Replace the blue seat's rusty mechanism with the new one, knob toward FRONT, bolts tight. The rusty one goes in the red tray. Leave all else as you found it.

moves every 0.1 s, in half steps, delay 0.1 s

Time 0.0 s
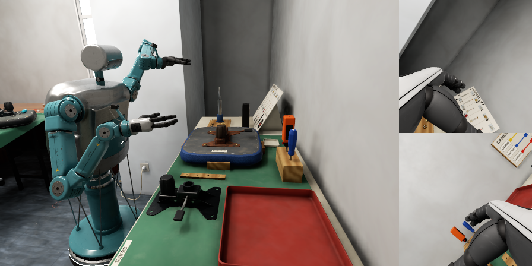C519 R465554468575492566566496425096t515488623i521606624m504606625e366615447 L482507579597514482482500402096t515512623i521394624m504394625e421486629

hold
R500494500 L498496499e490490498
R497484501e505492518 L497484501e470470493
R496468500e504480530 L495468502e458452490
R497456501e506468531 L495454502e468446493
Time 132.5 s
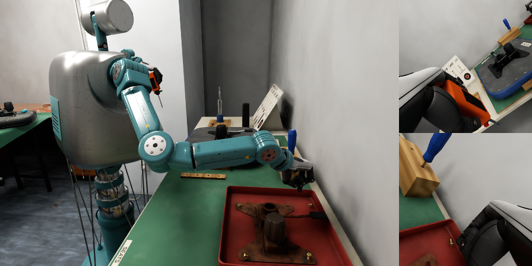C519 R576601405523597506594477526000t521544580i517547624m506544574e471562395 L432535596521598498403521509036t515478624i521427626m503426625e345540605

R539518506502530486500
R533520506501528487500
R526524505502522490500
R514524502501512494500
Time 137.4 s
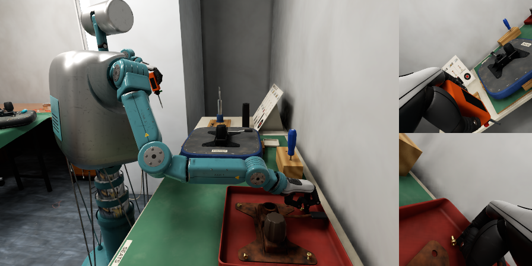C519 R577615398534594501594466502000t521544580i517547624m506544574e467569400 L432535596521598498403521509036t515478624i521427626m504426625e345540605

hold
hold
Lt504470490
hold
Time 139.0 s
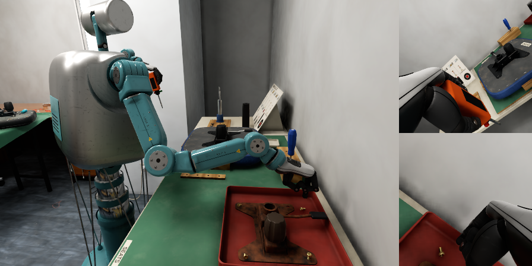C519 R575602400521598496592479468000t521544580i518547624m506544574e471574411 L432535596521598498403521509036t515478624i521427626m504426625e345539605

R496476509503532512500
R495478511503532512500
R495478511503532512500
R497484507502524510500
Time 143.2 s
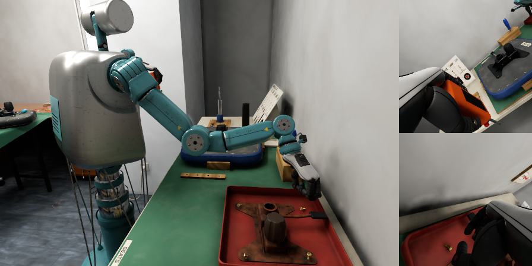C519 R576606401500600500529500404007t518531606i518563608m506543574e495566432 L432535596521598498403521509036t515478624i521427626m504426625e345540605

R500506500
R500504500
hold
hold
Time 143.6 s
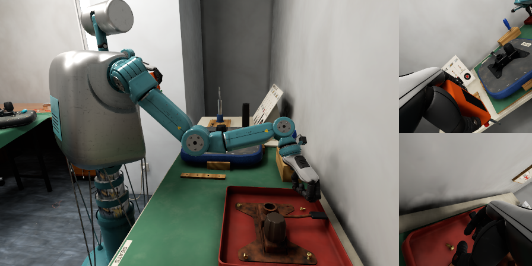C519 R576607401500600500529500404006t518531606i518562608m506543574e495566432 L432535596521598498403521509036t515478624i521427626m504426625e345540605

R498512499
R496524498500496500500
R498532499
R498534499500496500500
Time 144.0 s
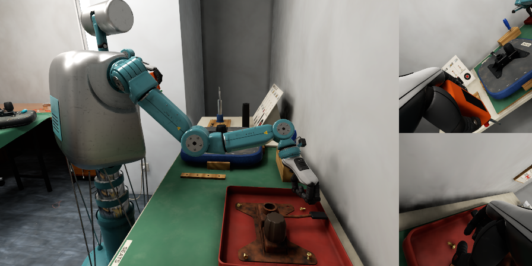C519 R575610401500600500531500405006t518531606i518562608m506543574e494567431 L432535596521598498403521509036t515478624i521427626m504426625e345540605

R500532500
R500528500
R500522500
R500516500
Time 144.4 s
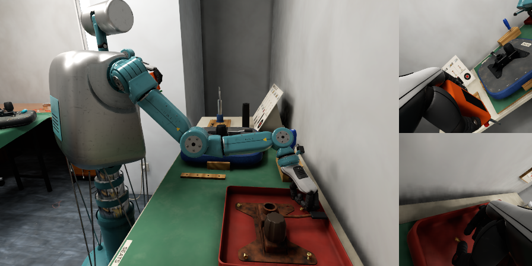C519 R575617401500600500532500405006t518531606i518562608m506543574e494568432 L432535596521598498403521509036t515478624i521427626m504426625e345540605

hold
R500502500
hold
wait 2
R500504500
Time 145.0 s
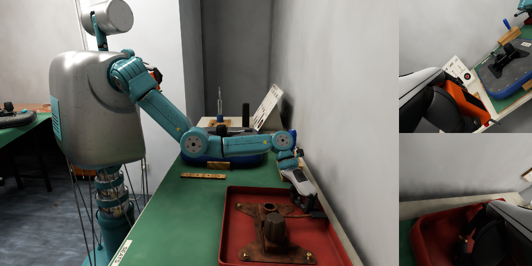C519 R575618401500600500532500405006t518531606i518562608m506543574e494568432 L432535596521598498403521509036t515478624i521427626m504426625e345540605

R500506500
R500506500
R500506500
hold
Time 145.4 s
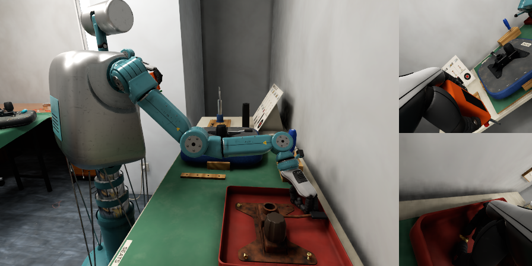C519 R575619401500600500532500405006t518531606i518562607m506543574e494568432 L432535596521598498403521509036t515478624i521427626m504426625e345539605

R500506500i500501500
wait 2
Rt500502500i500498501
R498506499t500505500i500496501
hold
Ri500496500
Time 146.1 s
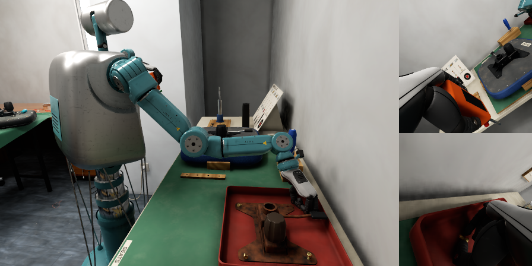C519 R575619401500600500532499405002t518535606i518560607m506543574e494568432 L432535596521598498403521509036t515478624i521427626m504426625e345540605

Ri500496500
Ri500496500
Rt500497500i500500501
Rt500500499i500499500m500500498
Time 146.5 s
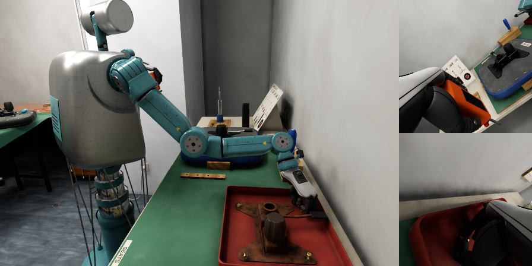C519 R575619401500600499532499405000t517536606i519557607m506543574e494568432 L432535596521598498403521509036t515478624i521427626m504426625e345540605

Ri500499499m500500497
Rt500503499i500497499m500500497
R499506502m500500497
Rm500500497
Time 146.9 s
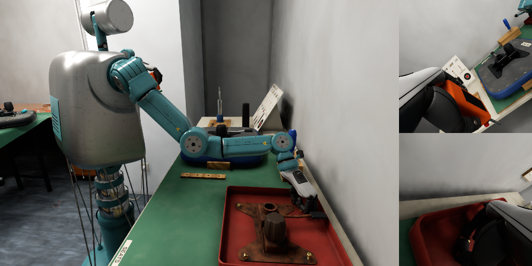C519 R575619401500600500532500405000t518537605i519555606m506543571e494568432 L432535596521598498403521509036t515478624i521427626m504426625e345540605

R499506502m500500497
Rt501501500m500500497
Ri500499501m500500497
Rt500502500m500500497
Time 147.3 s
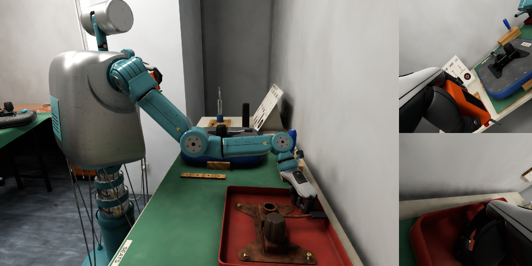C519 R575619401500600500532500405000t518538605i519554606m506544568e494568432 L432535596521598498403521509036t515478624i521427626m504426625e345540605

Rm500501498
Ri500498500m500501498
hold
hold
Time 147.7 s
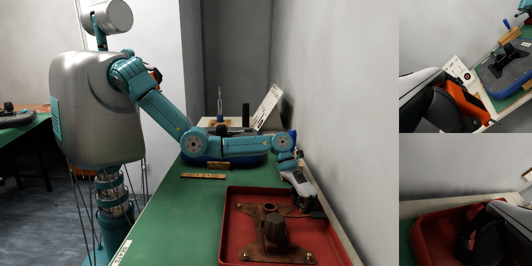C519 R575619401500600500532499405000t518538605i519554606m506545565e494568432 L432535596521598498403521509036t515478624i521427626m504426625e345540605

hold
hold
R500500500
R499498502
R499492502t500502499
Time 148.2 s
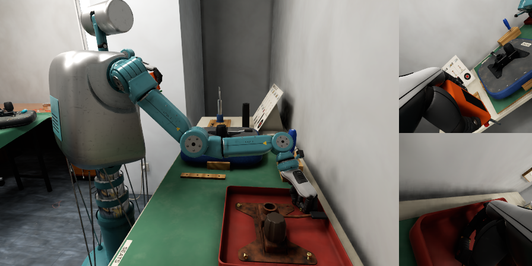C519 R575619401500600500532500405000t517538606i519554607m506545564e494568432 L432535596521598498403521509036t515478624i521427626m504426625e345540605

R498486499m500500501
R498482499t500501500i500499500m500500502
R500482500m500499503
R500488500
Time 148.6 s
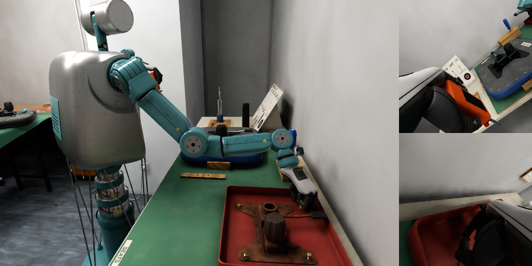C519 R575616401500600500532500405000t517538606i519554607m506544566e494568432 L432535596521598498403521509036t515478624i521427626m504426625e345539605

Ri500498499
Rm500500501
hold
hold
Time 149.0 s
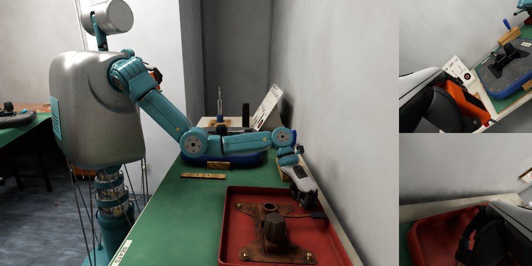C519 R575615401500600500532500405000t517538606i519554607m506543567e494568432 L432535596521598498403521509036t515478624i521427626m504426625e345539605

R500496500
R500490500
R500488500
R500488500
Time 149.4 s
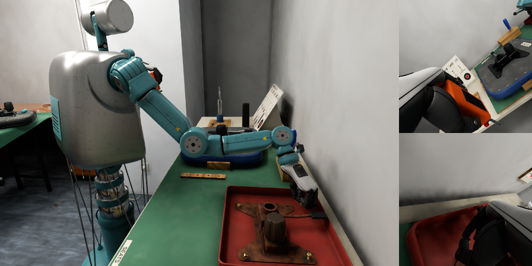C519 R575614401500600500532500405000t517538606i519554607m506544568e494568432 L432535596521598498403521509036t515478624i521427626m504426625e345539605

R501488498
R501488498
hold
R500498500
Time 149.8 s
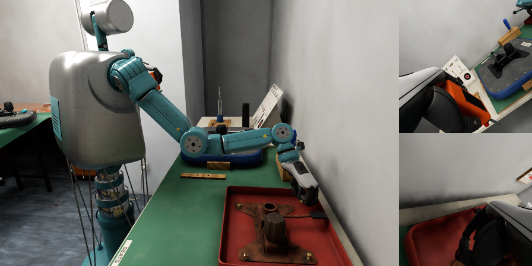C519 R575611401500600500532500405000t517538606i519554607m506544568e494568431 L432535596521598498403521509036t515478624i521427626m504426625e345540605

hold
hold
R499490502498498499500
R496478505498494499500
R493466506496492498500
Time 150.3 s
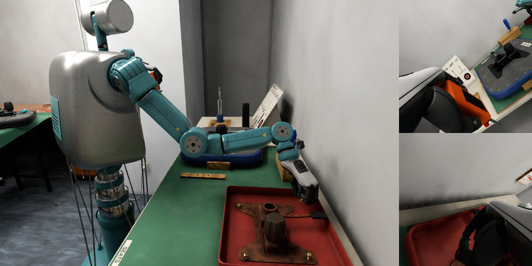C519 R575608402500600499535499406000t517538606i519554607m506544568e493568431 L432535596521598498403521509036t515478624i521427626m504426625e345540605

R490458507496490498500
R482448512495484498500
R472440518493476495500
R458442525492470494500
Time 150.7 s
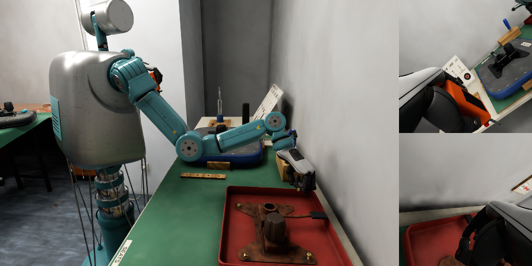C519 R571598404503600495545494411000t517538606i519554607m506544568e488572429 L432535596521598498403521509036t515478624i521427626m504426625e345540605

R448450529492466494500i500497498
R444458532491464496500t500502500
R443460536491462496500i501496498m500501499
R446462544493462495500t500503499m500501498e443520475
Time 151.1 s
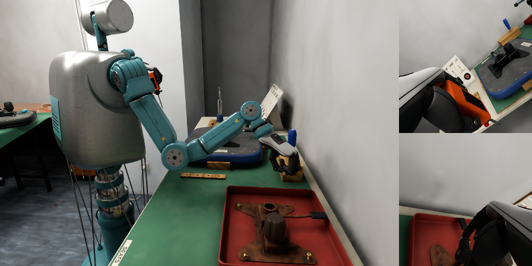C519 R560588411510599490566486426000t518538606i519554607m506544567e475579425 L432535596521598498403521509036t515478624i521427626m504426625e345539605

R451466557493462495500i501496497m500500497e450514480
R458472575495464496500m500500497e461512494
R466478592496464494500i501495497m500501498
R471480601498466495500
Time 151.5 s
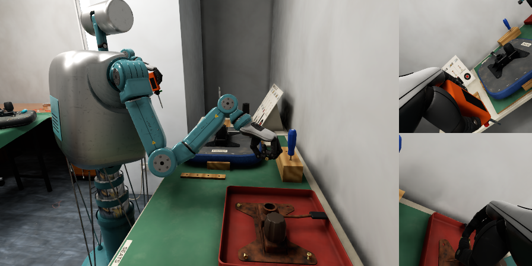C519 R551582426518598489582479447000t518539606i519553607m506545564e466581423 L432535596521598498403521509036t515478624i521427626m504426625e345539605

R474482604498466495500
R476482605498466495500
R476482605498468495500e502504516
R477482606500468496500
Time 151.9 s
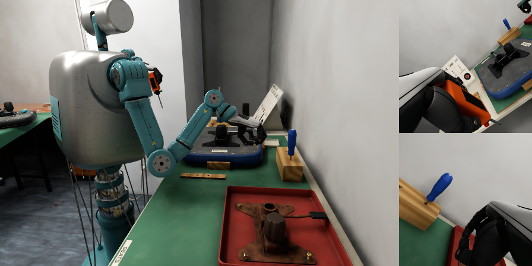C519 R546578448524597492591475468000t518538606i519553608m506545564e465583427 L432535596521598498403521509036t515478624i521427626m504426625e345539605

R480484605499468497500
R488490606500472500500
R498494608500474500500
R504496609501476503500
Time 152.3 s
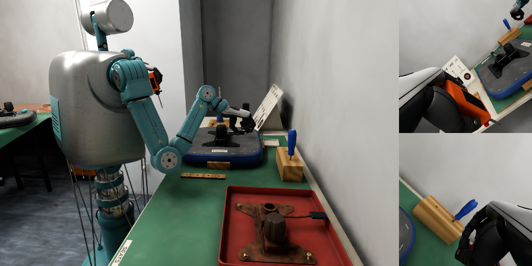C519 R543575473526596496596473490000t518538606i519553608m506545564e469583435 L432535596521598498403521509036t515478624i521427626m504426625e345539605

R507496608501476503500
R508498606501478503500
R507498608500478504500
R507498608500478504500
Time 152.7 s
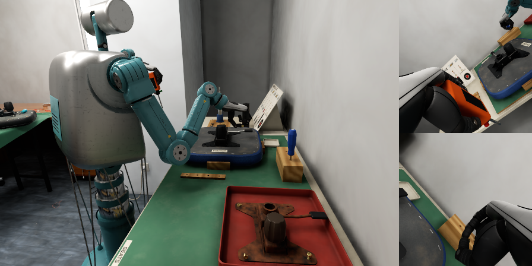C519 R545575496524597500597476506000t518538606i519553608m506545564e475581448 L432535596521598498403521509036t515478624i521427626m504426625e345539605

R509498609503478503500e531480553
R509498609503478503500e544472539
R510498607500478504500e541470542
R512502606499478506500e541464546
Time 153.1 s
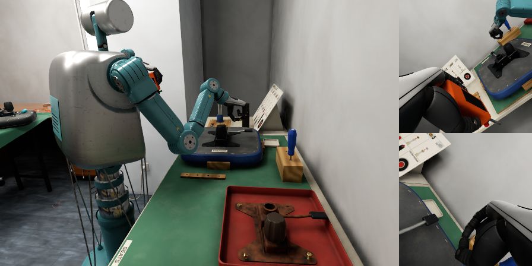C519 R546575517521598503596479519000t518538606i519553608m506545564e483576459 L432535596521598498403521509036t515478624i521427626m504426625e345539605

R513506609500478511500e543456545
R517512606498478514500e552444545
R521522601497480516500e551438544
R519546585497484516500e538446537
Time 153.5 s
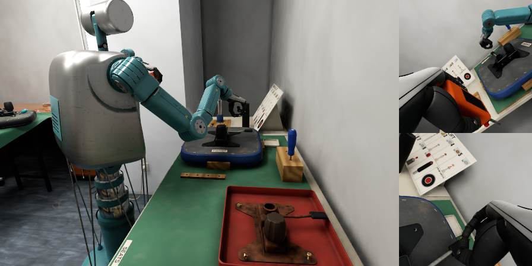C519 R550578542510599502593490536000t518538606i519553608m506545564e494564469 L432535596521598498403521509036t515478624i521427626m504426625e345539605

R515568566497490516500e521462531
R509576539499494513500e504484521
R507570518499498508500e494500513
R503558508499500506500
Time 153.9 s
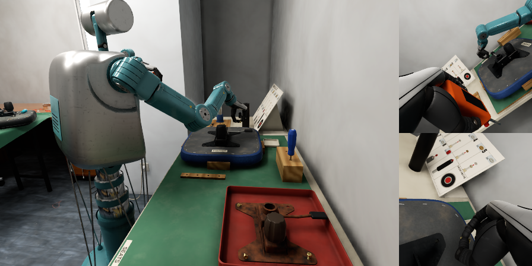C519 R551592549502600500592498539000t518538606i519553608m506545564e496559475 L432535596521598498403521509036t515478624i521427626m504426625e345539605

R500546504500500504500
R501526503
R501510498
hold
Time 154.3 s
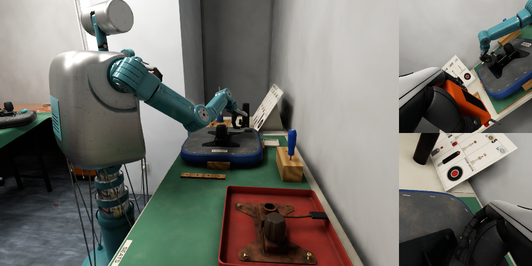C519 R551598550500600500592500539000t518538606i519553608m506545564e495560476 L432535596521598498403521509036t515478624i521427626m504426625e345540605

hold
R497504507487502494500
R495508515475504491500
R493512521472504490500
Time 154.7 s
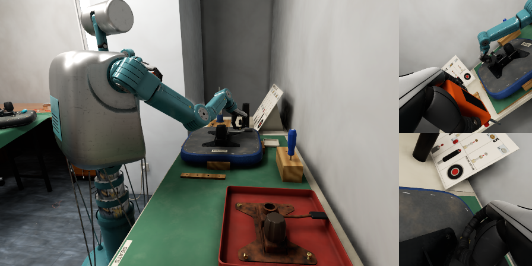C519 R551599551503600491593500538000t518538606i519553608m506545564e494558480 L432535595521598498403521509036t515478624i521427626m504426625e345540605

R495514517473502488500
R495514511482500492500
R498512505491500496500
R500512500
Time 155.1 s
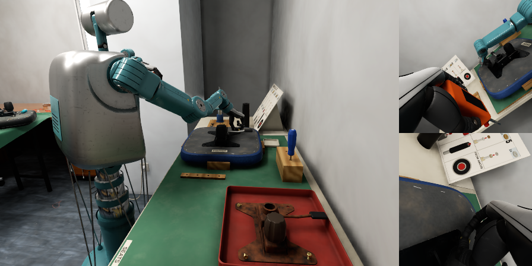C519 R550602553509597477593500537000t518538606i519553608m506545564e492553488 L432535596521598498403521509036t515478624i521427626m504426625e345539605

R500510500
hold
hold
hold
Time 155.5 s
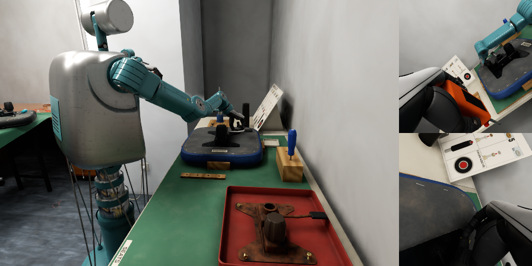C519 R550603553509597477593500537000t518538606i519553608m506545564e491553488 L432535596521598498403521509036t515478624i521427626m504426625e345540605

hold
R500502500
hold
R500502500
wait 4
R499502497507500503500
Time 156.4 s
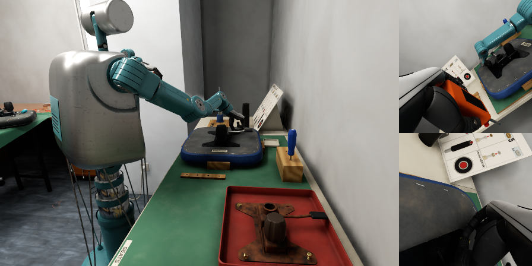C519 R550603553509597478593500537000t518538606i519553608m506545564e491553488 L432535596521598498403521509036t515478624i521427626m504426625e345540605

R499502497515502505500
R501502498519502506500
R501502498516500507500
R501502498511500505500
